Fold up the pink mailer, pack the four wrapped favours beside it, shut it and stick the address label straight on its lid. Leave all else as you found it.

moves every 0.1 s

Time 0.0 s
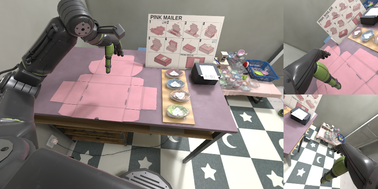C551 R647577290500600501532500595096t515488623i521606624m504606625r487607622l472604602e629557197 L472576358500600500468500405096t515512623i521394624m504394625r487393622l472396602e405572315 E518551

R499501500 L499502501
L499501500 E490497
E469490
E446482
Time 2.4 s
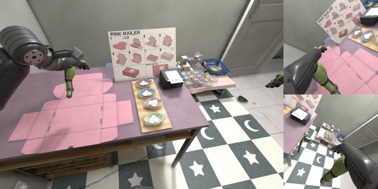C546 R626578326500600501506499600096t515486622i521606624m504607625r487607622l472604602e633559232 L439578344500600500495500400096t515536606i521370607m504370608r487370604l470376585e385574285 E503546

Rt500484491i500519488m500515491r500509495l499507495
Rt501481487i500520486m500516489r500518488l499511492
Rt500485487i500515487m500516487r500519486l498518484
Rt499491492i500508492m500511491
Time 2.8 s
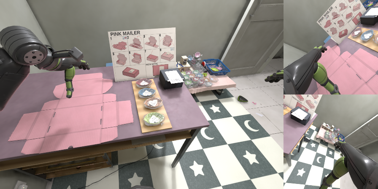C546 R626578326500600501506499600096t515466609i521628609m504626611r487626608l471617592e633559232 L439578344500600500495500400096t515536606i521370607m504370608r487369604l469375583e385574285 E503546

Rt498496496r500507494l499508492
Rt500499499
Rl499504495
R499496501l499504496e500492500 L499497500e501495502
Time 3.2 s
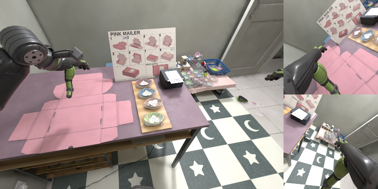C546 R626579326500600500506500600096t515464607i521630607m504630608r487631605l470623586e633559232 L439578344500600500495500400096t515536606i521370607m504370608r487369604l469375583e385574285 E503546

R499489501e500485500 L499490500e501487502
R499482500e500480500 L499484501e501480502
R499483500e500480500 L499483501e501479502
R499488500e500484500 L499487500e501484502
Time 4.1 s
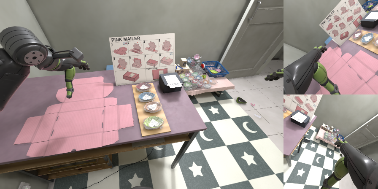C546 R626579326500600500506500600096t515464607i521630607m504630608r487631605l469625583e633559232 L439578344500600500495500400096t515536606i521370607m504370608r487369604l469375583e385574285 E503546

B500501501
B496508506
B490521515
B484534525
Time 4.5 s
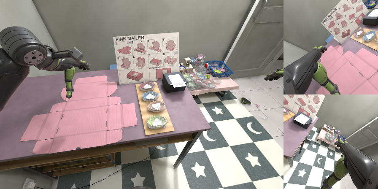C546 R624580326499600500506500600096t515464607i521630607m504630608r487631605l469625583e632559230 L438578344499600500495500400096t515536606i521370607m504370608r487369604l469375583e384574286 E503546

B479544533
B476551539
B475553540
B475551539
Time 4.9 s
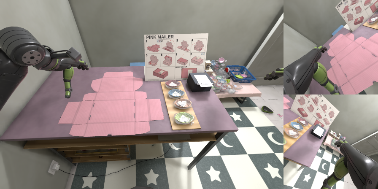C545 R624578327500600501506499600096t515464607i521630607m504630608r487631605l469625583e636557233 L438578345500600500495500400096t515537606i521370607m504370608r487369604l469375583e387574289 E503546

B478546535
L500503506 B483537527
B488525517
R504505516 B494511508
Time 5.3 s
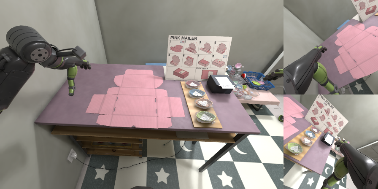C544 R627577329501600501506499600096t515464607i521630607m504630608r487631605l469625583e637552239 L440578349501600501495501400096t515537606i521370607m504370608r487369604l469375583e390575294 E503546

R506507519
R504505518
R497501514
hold
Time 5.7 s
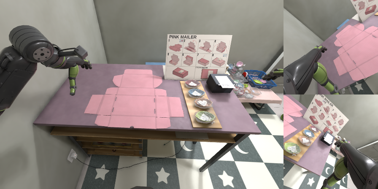C545 R626580330499600500507500600096t515464607i521630607m504630608r487631605l469625583e633547237 L440578350499600500495500400096t515537606i521370607m504370608r487369604l469375583e387575293 E503546

hold
R493497511
hold
hold
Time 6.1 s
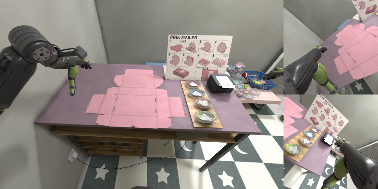C545 R626578331500600501507499600096t515464607i521630607m504630608r487631605l469625583e635546238 L440578350500600500495500400096t515537606i521370607m504370608r487369604l469375583e388575294 E503546

R498501512500498500500
R498500509500499500500 L500502502
R496501509 L499502501500500500500
R495505511499501501500
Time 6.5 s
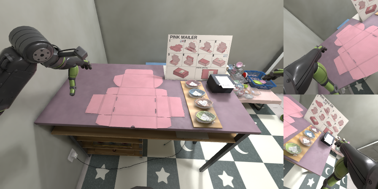C545 R627579330500600501507499600096t515464607i521630607m504630608r487631605l469625583e634549238 L440578350499600500495500400096t515537606i521370607m504370608r487369604l469375583e388575293 E503546

R502540504491501500500e497557505
R494549507490503506500e491588516
R485507526501503509500e489572525
R483500529503504509500
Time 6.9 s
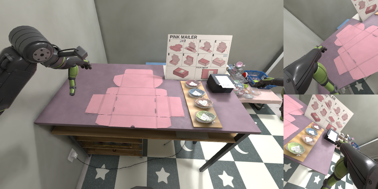C545 R624588333491600498512503599096t515464607i521630607m504631608r487631605l469625583e631571246 L440578350499600500495500400096t515537606i521370607m504370608r487369604l469375583e387575293 E503546

R479523522497504508500
R471540522494503508500
R464538525494501507500 L499501502
R455536528494499506500e489516516
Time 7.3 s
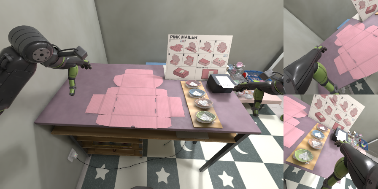C545 R610603342480597489513514598096t515464607i521630607m504631608r487631605l469625583e626582257 L440578350499600500495500400096t515537606i521370607m504370608r487369604l469375583e388575293 E503546

R447531531494498505500e487512521
R441525532495497502500e485509526
R437517531497495499500e483505529
R436510530498494497500e482500530
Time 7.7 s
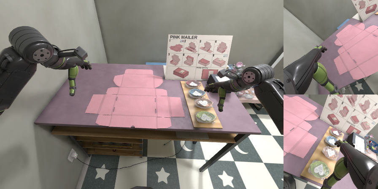C545 R584612354479596480507521597096t515464607i521630607m504631608r487631605l469625583e616588274 L440579349499600500495500400096t515537606i521370607m504370608r487369604l469375583e388575293 E503546

R437504528499494495500e481495531
R442499524500494494500e482492529
R447496520502494493500e483489526
R455494517503494492500e486487521
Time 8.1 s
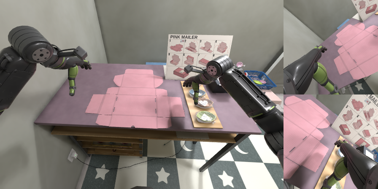C545 R560611363491597479500521598096t515464607i521630607m504631608r487631605l469625583e604585290 L440578349499600500495500400096t515537606i521370607m504370608r487369604l469375583e388575293 E503546

R463493514503495493500e488487517
R472495511503497494500e492489512
R480496508502498496500e497492506
R489498505501498498500e501495502
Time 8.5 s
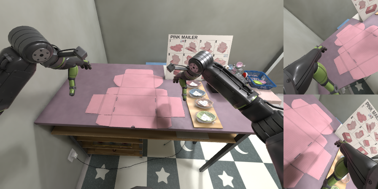C545 R550609367500598482497518598096t515464607i521630607m504631608r487631605l469625583e597580298 L440579349499600500495500400096t515537606i521370607m504370608r487369604l469375583e388575293 E503546

R496500504e506497497
R500501503
R501501502500500500500
R501502502
R500503503 L500503504
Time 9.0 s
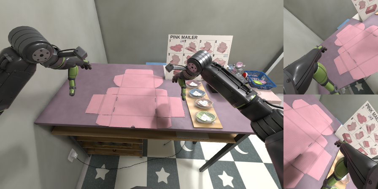C545 R549608367501598483496517598096t515464607i521630607m504631608r487631605l469625583e596580299 L440579349499600500495500400096t515537606i521370607m504370608r487369604l469375583e388575293 E503546

R500508505 L498520515498501500500
R501513506 L496539528495502500500
R501516508 L495550535494503500500
R501517509 L495551537494503500500
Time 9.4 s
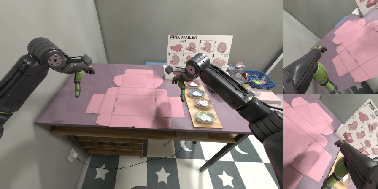C545 R549613368501598482497518598096t515464607i521630607m504631608r487631605l469625583e596581299 L438592358499600494492494400096t515537606i521370607m504370608r487369604l469375583e390579293 E503546

R500517508 L494551536495503500500
R501517507500501500500 L494551536495503500500
R501516507 L494552536495503500500
R501516508 L495549535495503500500
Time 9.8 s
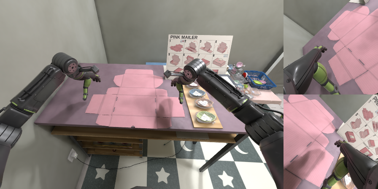C545 R549619371501598482497518598096t515464607i521630607m504631608r487631605l469625583e594583299 L435614372498599485488485402096t515537606i521370607m504370608r487369604l469375583e398585296 E503546

R501511506 L497533524
L499513511
hold
hold
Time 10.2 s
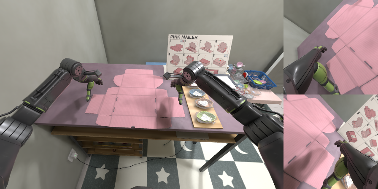C545 R549621371501598483497517598096t515464607i521630607m504631608r487631605l469625583e594584298 L434622377498598483486482403096t515537606i521370607m504370608r487369604l469375583e401587298 E503546

R500526501 L499526504
R500548500500499500500 L498549506500500501500
R500545500 L499546504
R499527501 L501527502
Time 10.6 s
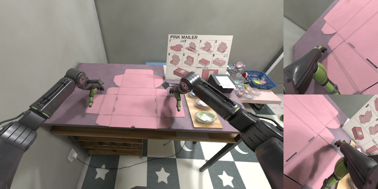C545 R549635371501598482497518598096t515464607i521630607m504631608r487631605l469625583e593590296 L433636378497598483486482403096t515537606i521370607m504370608r487369604l469375583e403592297 E503546

R494514495 L506514495
R490509487 L508508486
R488507478m502497502 L502507477
R488506470m502495503e520505482 L494506470m502504503
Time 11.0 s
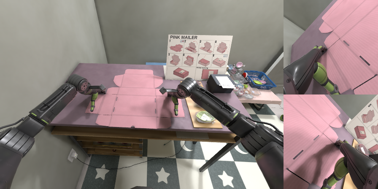C545 R546638367501599485497515599096t515464607i521630607m503635606r487631605l469625583e594593293 L436638374497599485486484402096t515537606i521370607m503366606r487369604l469375583e400594293 E503546

R488505465m502494504e521504481 L489505465m501505504e463494464
R489505464m502493504 L488504464m501507504
R490505464m502492505 L488504465m500507505
R490505467 L490504468m500508505
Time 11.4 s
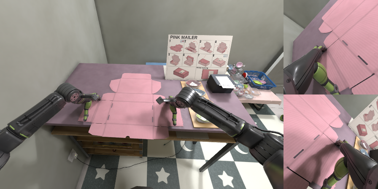C545 R541638351501599485497515599096t515464607i521630606m505633606r487631605l469625583e599595288 L431638358497599486486485402096t515537606i521370606m505367606r487369604l469375583e389593281 E503546

R494505479497500501500m501492505 L494505480
L498505492m499508504
Ri501499501m500493504
Ri500499501m500493504 L500505500497500500500m499508504
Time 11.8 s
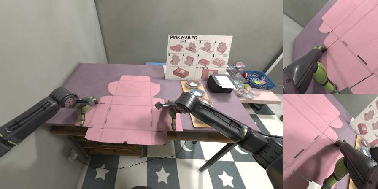C545 R539637346500599486497514599096t515464607i521630607m505631608r487631605l469625583e600597286 L429638353497599485486485402096t515537606i521370606m505368607r487369604l469375583e386591277 E503546

hold
R501506499t500504504i500494505m499490507r500494505l502496506
R501507495t500512510i500488510m499487511r500487510l503490511 L499506495m499507504
R501507491i500487510r500488510 L499506490
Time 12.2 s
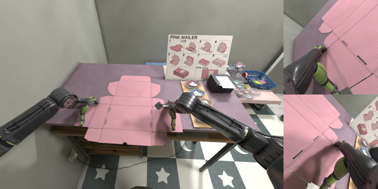C545 R539637345500599487497513599096t515471613i521625612m504630611r487622612l471618591e600597285 L429638352497599486486485402096t515537606i521370607m504369608r487369604l469375583e385591276 E503546

R501508488t500509506i500496502m500484510r500488509l501491508 L499506487
R501510488t500506503i500502497m500482510r500488508l500490508 L499506488
R500510491t500504502m500481510r500487506l500489508 L499506492m500507504
R501509495t500503502m500481510r500491504l500495504 L499504498
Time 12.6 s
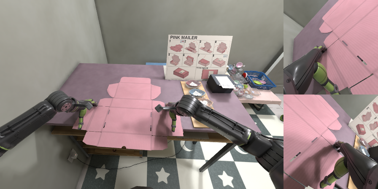C545 R539636343500599488497512599096t515480618i521625611m503625617r487613619l472606601e602597284 L429638348497599486486486402096t515537606i521370607m503370608r487369604l469375583e383590273 E503546

R503501501t500504502m501480509r500491503l500496503 L498494506m501507505
R504490505t500506504m501480508r500494502 L496482512
R496479504496500500500t500506504i500501500m500487505 L497472517500498498500m501500500
R484471502500500500500t500506503m500494501 L498469520503495494500m500495497
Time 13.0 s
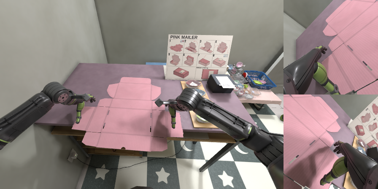C545 R537629343500599485497515599096t515486622i521626611m504607625r487605622l472604603e601595286 L428629352500599485487485402096t515537606i521370607m504375611r487369604l469375583e383588276 E503546

R469476496503500500500t500507502i500498501m500498500r500505498l500504497e487495515 L496477528507491489500m500494496
R457487492506499500500t500520505i500491505m500494501r500505498 L494488536510487485500
R451495490507499501500t500501500i500488508m500499500r500499500l500499501 L493496541511485483500
R450497490507499501500i500490508 L493499542512484482500
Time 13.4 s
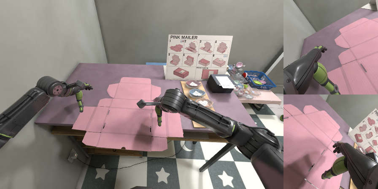C545 R521623340500600493496507600096t515498626i521618616m504602626r487609620l472604602e591595294 L427624365520598499502498400096t515537606i521370607m504370608r487369604l469375583e385589278 E503546

R450498490508499501500i500491507 L492499543512483482500
R450498490508499501500i500489506e461506513 L492499543512484483500
R450498490508498501500t500509502i500495501m500497500 L493500543513484482500
R450498490508498500500t500499500i500499501m500501500 L493501542513483482500
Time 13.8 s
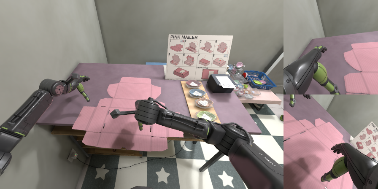C545 R497621335499600507494493600095t515494625i521607623m504603625r487605621l472603603e574598299 L424622386546585526530513406096t515537606i521370607m504370608r487369604l469375583e391596280 E503546

R449498489508499500500i500498502m500501500 L493502543513483482500
R450498489508499501500 L493502543513483482500
R450498489508499501500e453492507 L493502543512483482500
R453499490507499501500e456480512 L494502541511485484500
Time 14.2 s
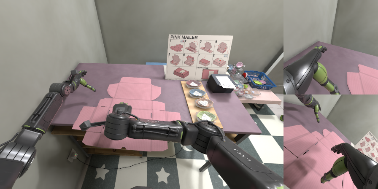C545 R477620331499599517493483598096t515489623i521605624m504604625r487605621l472603603e555598302 L423621402556567550553517417096t515537606i521370607m504370608r487369604l469375583e403603286 E503546

R472499495505499500500e472483509 L497503527507490490500
R491501499 L499503512
L500502504501499500500
hold
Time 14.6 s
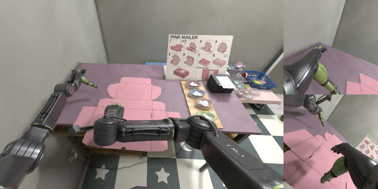C545 R470619330499598522492478597096t515489623i521604625m504604625r487605621l472603603e548593304 L422620409557558559562518423096t515537606i521370607m504370608r487369604l469375583e409604290 E503546

hold
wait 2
R501503502
R501504503
hold
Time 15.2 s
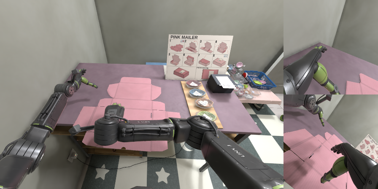C545 R470620330499598521492479597096t515489623i521604625m504604625r487605621l472603603e549594304 L422621409556558559562518423096t515537606i521370607m504370608r487369604l469375583e409604290 E503546

hold
R500505501501500501500 L501503503
R498520497509502501500 L504504506500502500500
R496535493516503502500 L506507508500504500500
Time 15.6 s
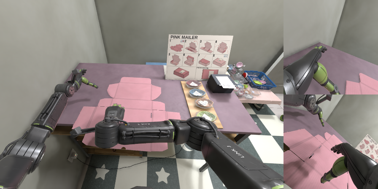C545 R470623330499596527493473596096t515489623i521604625m504604625r487605621l472603603e548596303 L423621409557558558561518423096t515537606i521370607m504370608r487369604l469375583e409604290 E503546

R496532496514502502500 L505515511
R498523501507501501500 L503524513
R500519504503500500500 L504530515
R501519505503500500500 L504530515
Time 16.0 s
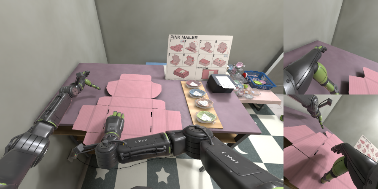C545 R468634330498592540496460592096t514488623i521604625m504604625r487605621l472603603e548601299 L425629413558558557559518421096t515537606i521370607m504370608r487369604l469375583e412602295 E503546

R501514504 L506524514499500500500
R501509503t501502501 L510518513
R501505502501499500500 L516512512
R501503502t501503501 L522509512
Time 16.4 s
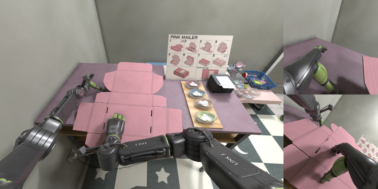C545 R469638330498591542495458591096t515488623i521604625m504604625r487605621l472603603e548602298 L430635416558559557559518421096t515537606i521370607m504370608r487369604l469375583e417601299 E503546

L527506512
R501501502498501500500 L530505511
R501494502490501500500 L519505509
R501487501481500499500 L507505507
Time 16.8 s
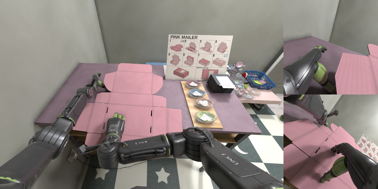C545 R469637330498592539496461592096t516489624i521604625m504604625r487605621l472603603e548602299 L440635418558558557559518421096t515537606i521370607m504370608r487369604l469375583e425603300 E503546

R502484501477500498500e496489508 L501505505500501499500
R502486501477500498500e496481513
R501497502476499499500t499499500e496477515
R501511503477499499500e497480512
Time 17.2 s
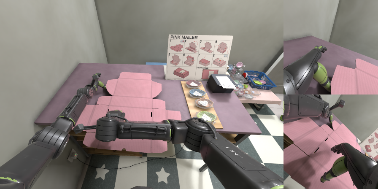C545 R469631329499600502495498600096t516491624i521604625m504604625r487605621l472603603e548594304 L440635418558558557559517421096t515537606i521370607m504370608r487369604l469375583e425603300 E503546

R501518503484500499500e497486508
R500518502492500499500e497490505
R500516501496500499500e498496502
Lt502500500
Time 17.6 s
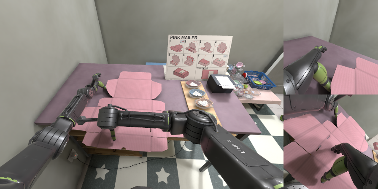C545 R469635330500599489495511599096t515490624i521604625m503604623r487605621l472603603e547589307 L440635418558558557559518421096t514536606i521370607m504370608r487369604l469375583e424603301 E503546

R501514499496500500500m501501503
R502514499
Ri501500500
L502504507
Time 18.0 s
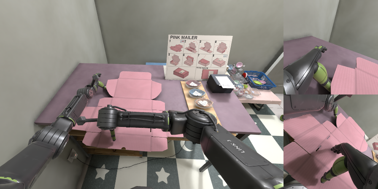C545 R469634330500600491495509599096t515490624i521604625m503603624r487605621l472603603e547589307 L440635418558558557559518421096t515536606i521370607m504370608r487369604l469375583e424603301 E503546

Rm502502503 L506500504
L511494500500502499500t502501500
Rm502503503 L517486497500508496500
L521479496500514492500
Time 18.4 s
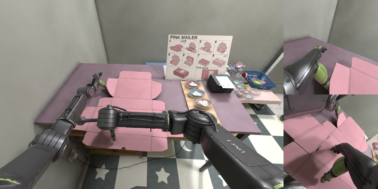C545 R469634330500600491495509599096t515490624i522604625m504603625r487605621l472603603e547589308 L444630416562556555556517419096t514535607i521370607m504370608r487369604l469375583e423604299 E503546

R501515499m502504503 L521482495499517492500
L518489494497516495500t504503498
L515493493496515496500t504504497
Rm503506502 L514495493496515496500e481497491
